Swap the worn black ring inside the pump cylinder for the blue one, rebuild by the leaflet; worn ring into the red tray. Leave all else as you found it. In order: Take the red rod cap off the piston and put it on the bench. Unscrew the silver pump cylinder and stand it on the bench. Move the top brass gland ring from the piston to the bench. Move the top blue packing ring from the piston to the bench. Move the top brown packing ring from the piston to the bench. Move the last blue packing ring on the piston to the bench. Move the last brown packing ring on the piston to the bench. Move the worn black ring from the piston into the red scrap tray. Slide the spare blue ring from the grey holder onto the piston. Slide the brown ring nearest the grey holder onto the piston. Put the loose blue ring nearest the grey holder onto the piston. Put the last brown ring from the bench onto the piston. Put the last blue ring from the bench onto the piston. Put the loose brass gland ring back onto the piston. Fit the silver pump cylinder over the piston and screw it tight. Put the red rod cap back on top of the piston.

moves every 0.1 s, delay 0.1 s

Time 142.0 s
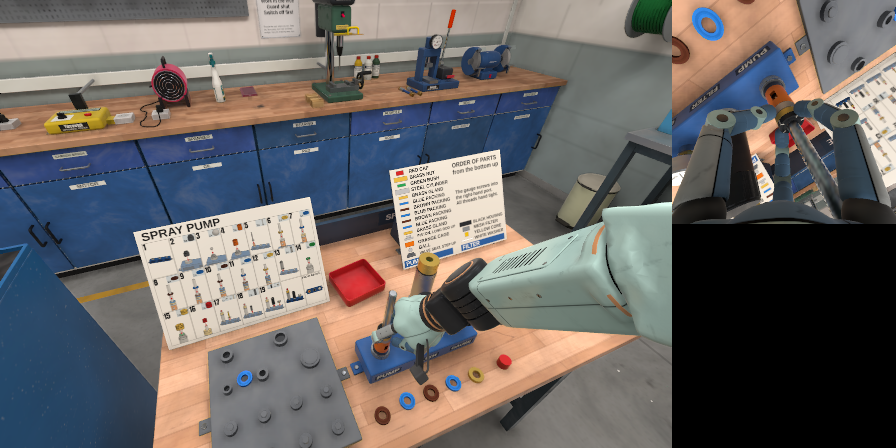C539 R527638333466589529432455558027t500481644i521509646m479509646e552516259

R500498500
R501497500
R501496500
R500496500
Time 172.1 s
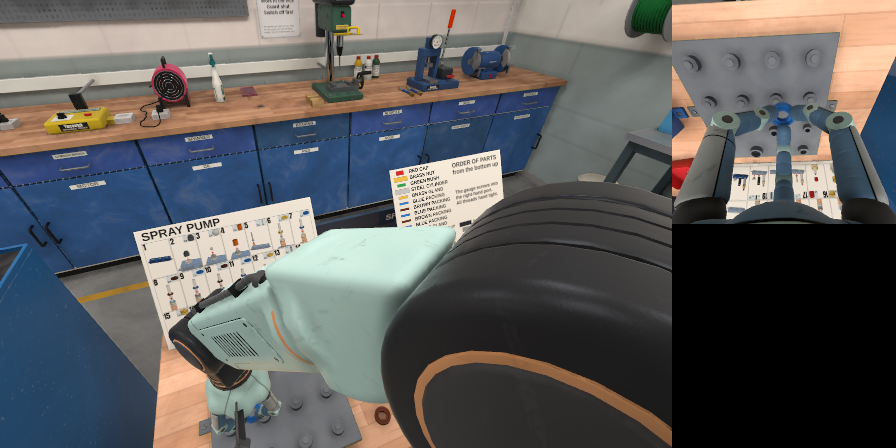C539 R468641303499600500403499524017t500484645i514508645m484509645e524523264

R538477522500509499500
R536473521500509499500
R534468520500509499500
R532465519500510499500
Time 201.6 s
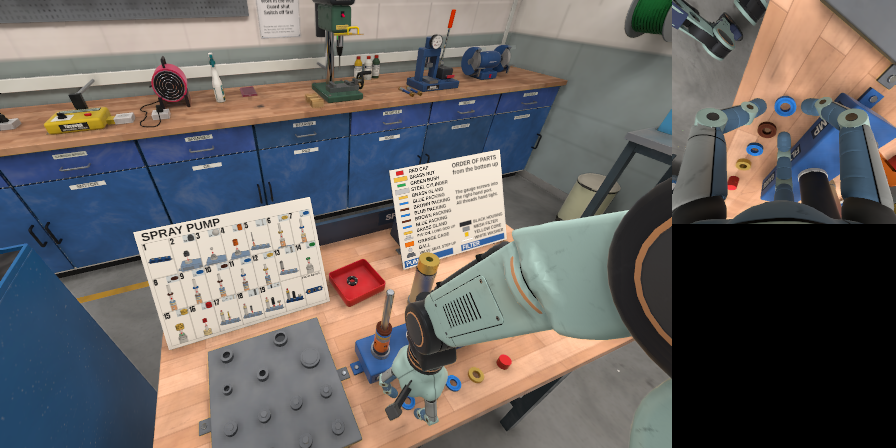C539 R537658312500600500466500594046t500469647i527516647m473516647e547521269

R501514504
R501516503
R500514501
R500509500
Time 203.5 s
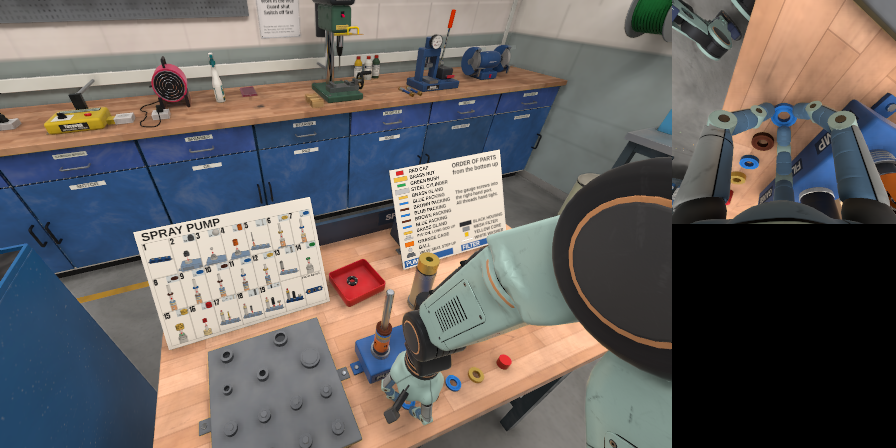C539 R538665313500600500466500594021t500480646i516509646m484509645e546525275

R500499500
R500499500t500503499i495497498m505497498
Ri494496497m506497497
Rt500505498i493496497m507496497
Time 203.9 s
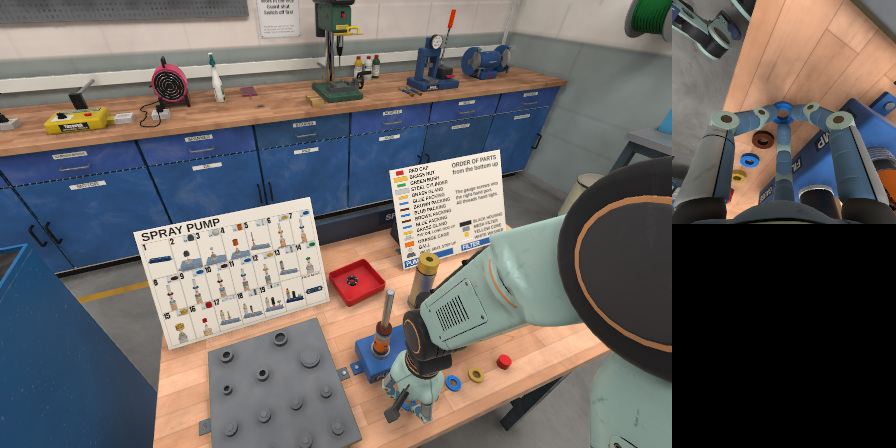C539 R538664313500600500466500594017t500483645i515508645m485508645e547524275

R500499500i492495496m508496496
R500498500t500507497i490495495m509495495
R500498500m510494495
R500498500t500508496i489494494m511494494
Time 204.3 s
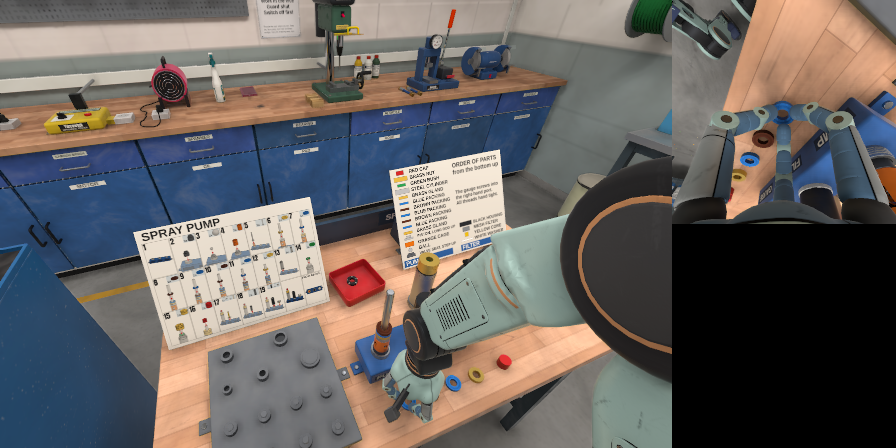C539 R538664313500600500466500594017t500483645i514508645m485508645e547524274

hold
hold
hold
R500494500
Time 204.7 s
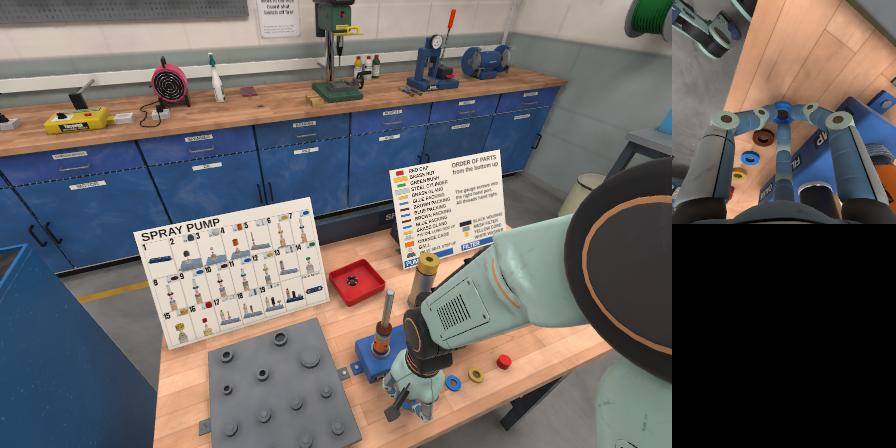C539 R538664313500600500466500594017t500483645i514508645m485508645e547524274

R500487501
R499475502500499500500
R499465502500498500500
R499457502500497500500
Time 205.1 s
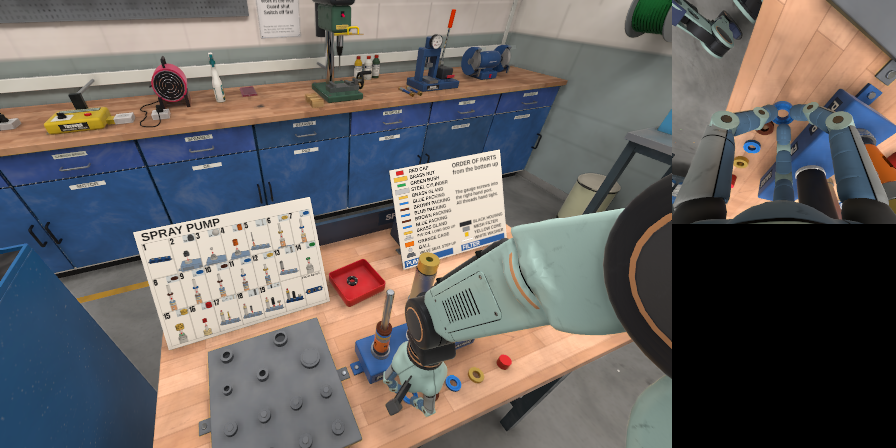C539 R537651314500600500465500593017t500483645i514508645m485508645e548519265

R499453502500495500500
R498451502499494500500
R498452502499494500500
R499452502500495500500
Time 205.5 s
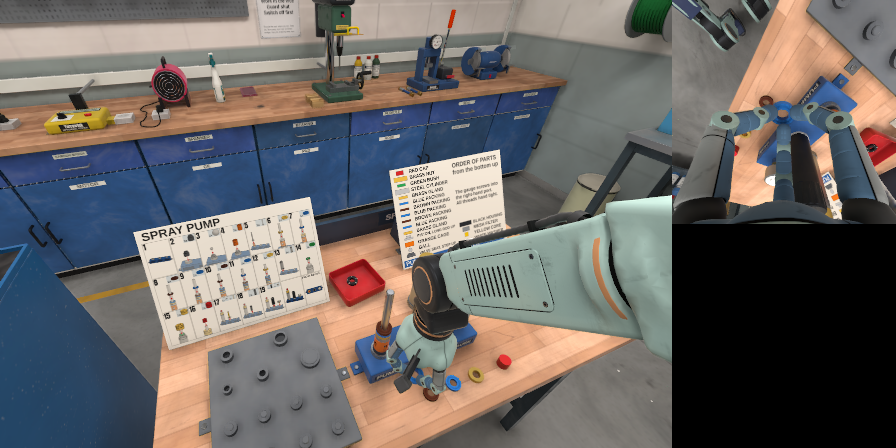C539 R537632315500600500457500591017t500483645i514508645m485508645e551513250

R499452502500495499500
R499451502500494499500
R499452503499493500500
R497454507499493500500
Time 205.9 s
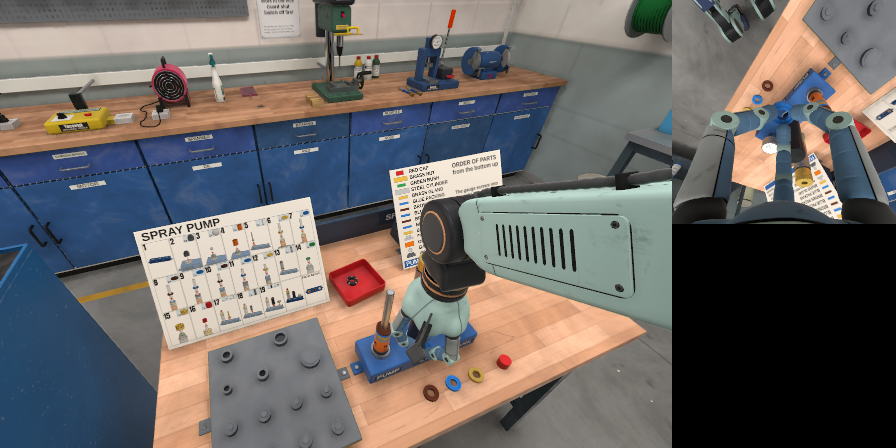C539 R536610316500600500449500586017t500483645i514508645m485508645e553510239

R493456512500491500500
R487462521500488500500
R483472530499486500500
R481483535499485500500
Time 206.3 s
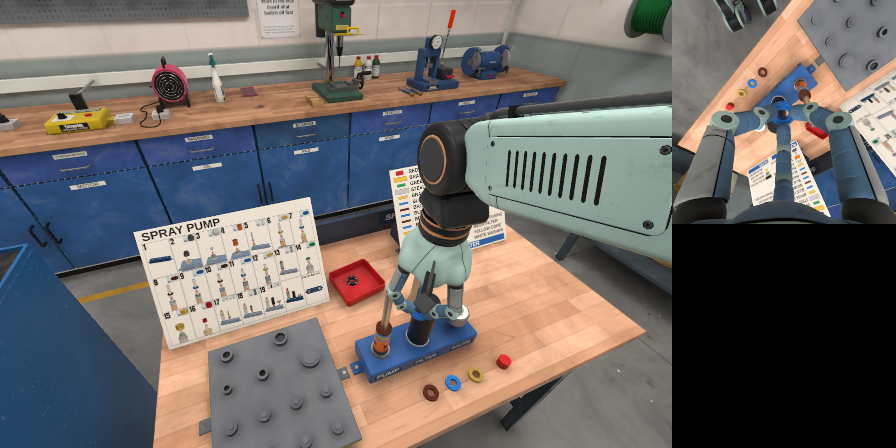C539 R531594324500600500435500576017t500483645i514508645m485508645e552511243

R482493533500486500500
R487499523501490500500
R492501514501494500500
R496501506
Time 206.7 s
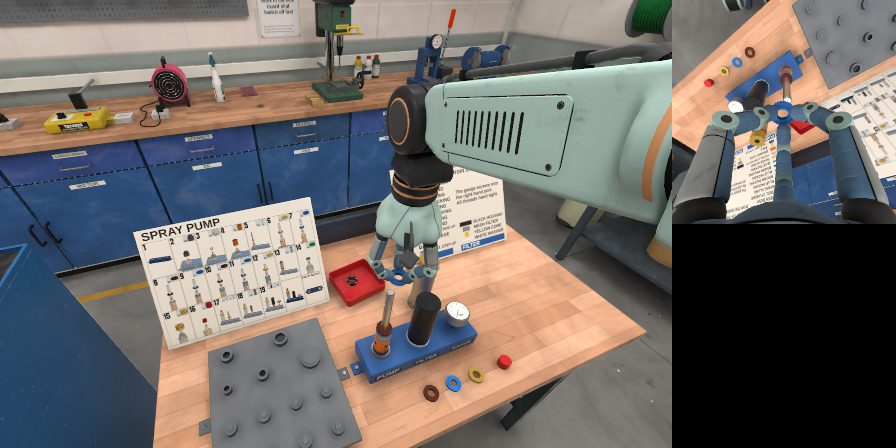C539 R526592335500600500424500565017t500483645i514508645m485508645e549514253

R498500502
hold
hold
hold
R500506500
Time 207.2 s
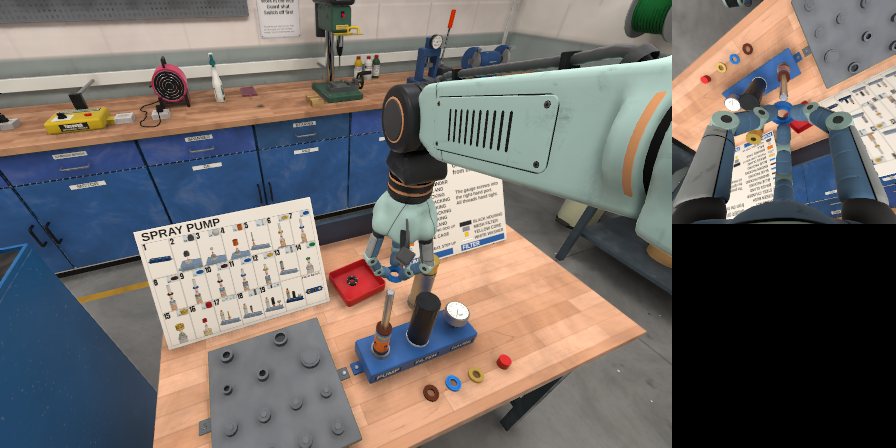C539 R525592335500600500424500565017t500483645i514508645m485508645e549514253

R500513500
R500519501
R499522501
R499519501
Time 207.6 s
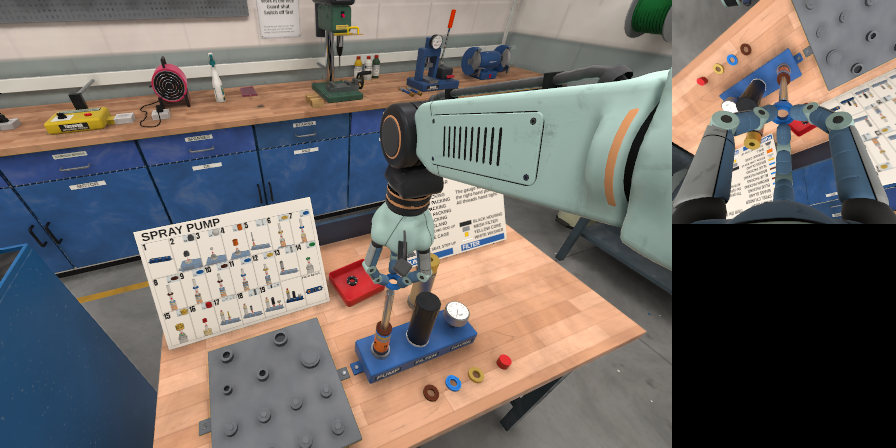C539 R525599335500600500424500565017t500483645i514508645m485508645e548515255

R500513500
R500510500
R500510500
R500509500
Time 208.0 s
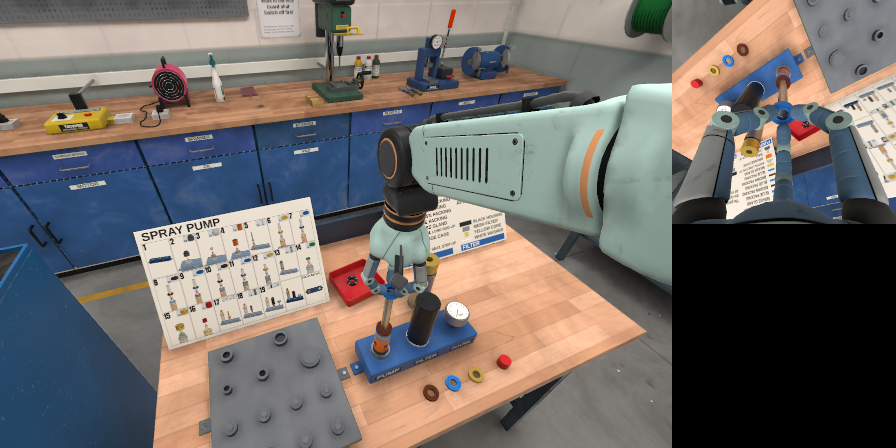C539 R525604336500600500424500565017t500483645i514508645m485508645e548515256

R500509500
hold
R500505500
hold
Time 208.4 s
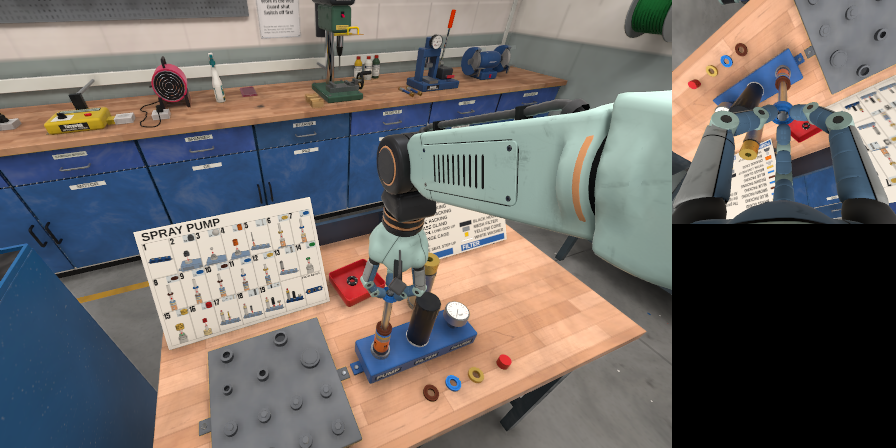C539 R525606336500600500424500565017t500483645i514508645m485508645e548515257

hold
R500508500
R500514500
R500522500
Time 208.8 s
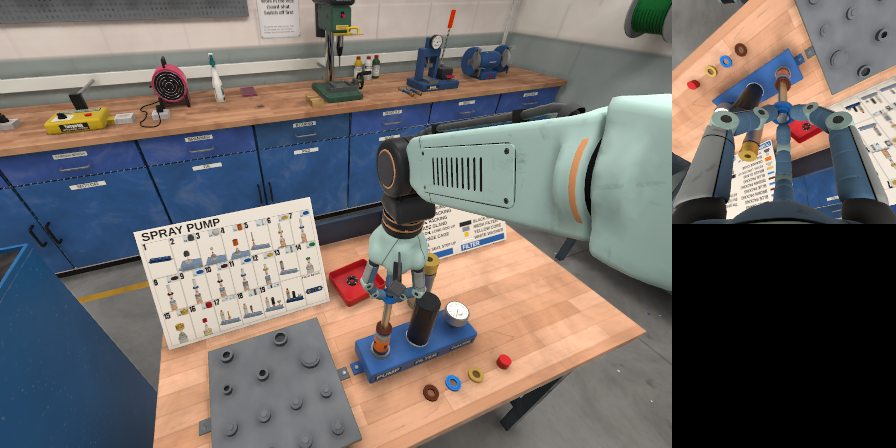C539 R525609336500600501424500565017t500483645i514508645m485508645e548516258

R500529500
R500532500
R500532500
R500531500
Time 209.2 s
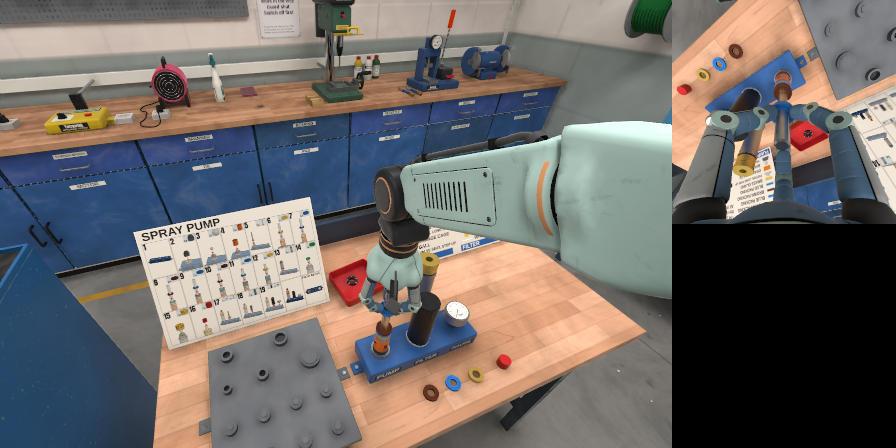C539 R525621336500600500424500565017t500483645i514508645m485508645e547517262

R500529500
R500522500
R500515499
R501509500
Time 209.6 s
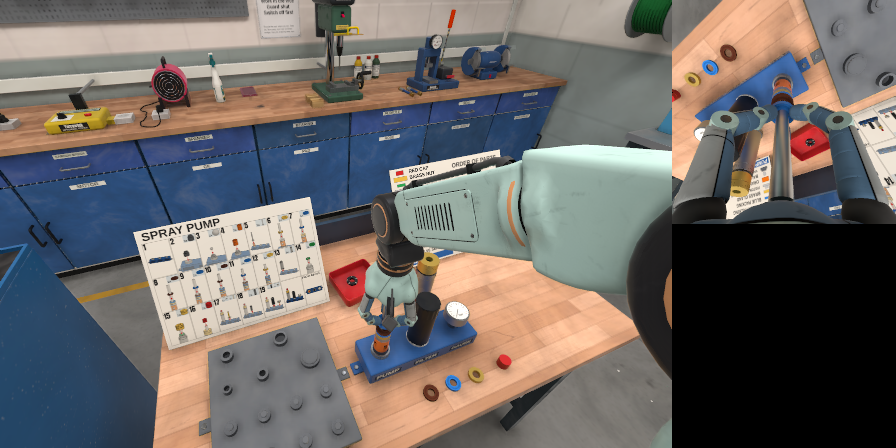C539 R525628336500600500424500565017t500483645i514508645m485508645e546519265

hold
R500503500
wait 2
R500501500
Rt500508497
Rt500505498i493496497m507497497
R500499500t500497500i502502500m498502500
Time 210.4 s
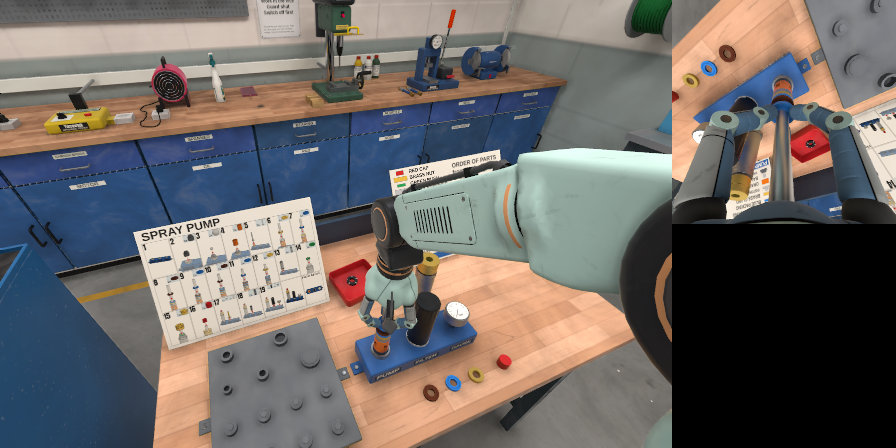C539 R525629336500600500424500565017t500483645i514508645m485508645e546519265

R500493500t500488501i510506501m490507501
R500484500t500487501i512507501m488508501
R501471500m490506501
R501459500t500497501i505503501m496502501
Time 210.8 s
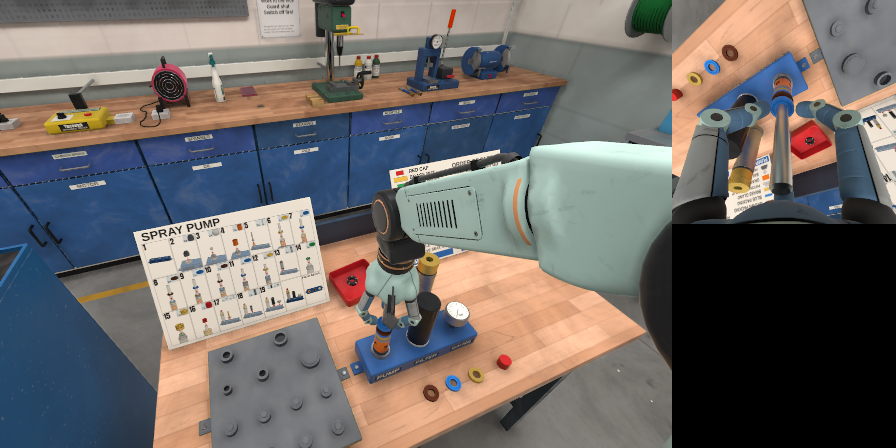C539 R525622335500600500424500565041t500471646i524514646m476514646e547518262

R500452500
R501452499
R506457496
R512468491
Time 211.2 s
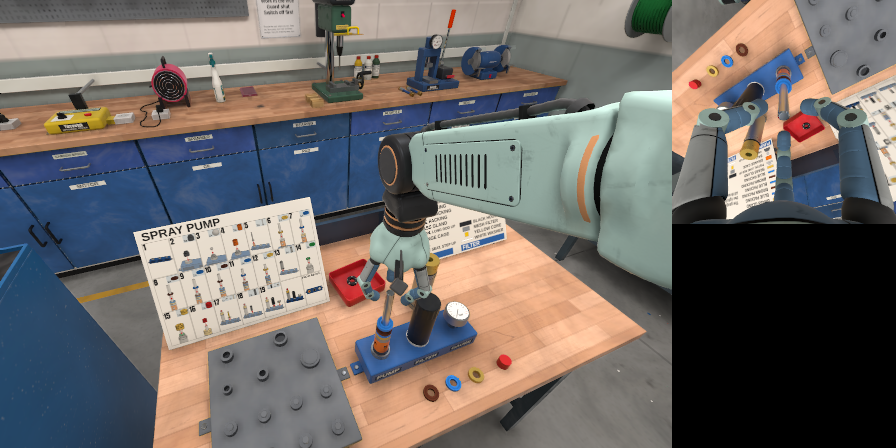C539 R527600334500600501424499565043t500470647i526515647m475515647e549514254

R524482483
R535494476
R539506473499502500500
R537516474499505499500
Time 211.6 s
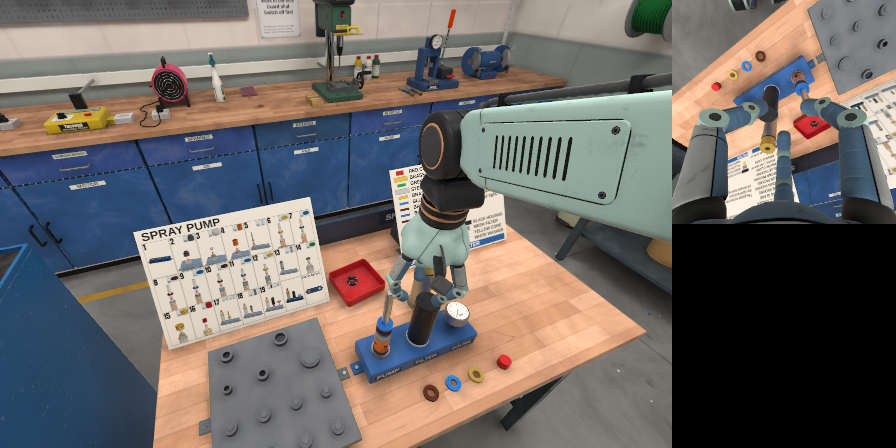C539 R539598325499600500425499566043t500470647i526515647m475515647e552511243

R529530479500509499500
R519541486500512499500
R511548493499515500500
R506551497500516500500
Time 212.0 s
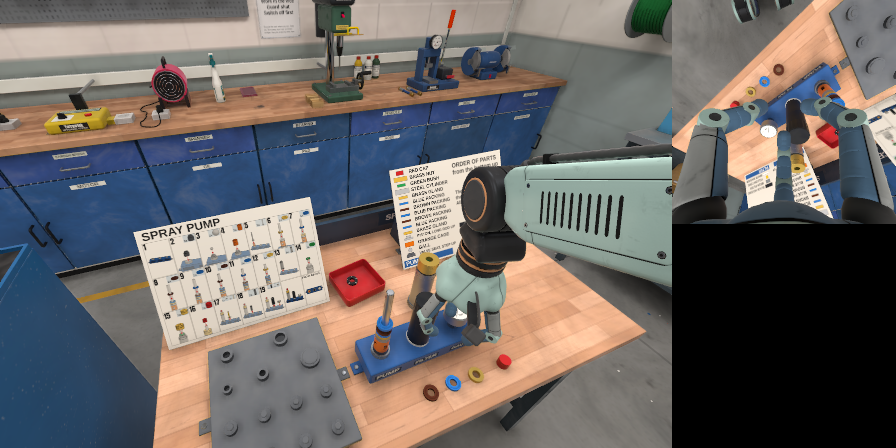C539 R549617318499600500440500580043t500470647i526515647m475515647e553511242

R504551498500516500500
R503550497500515500500
R503551497500514500500
R503550498501513500500
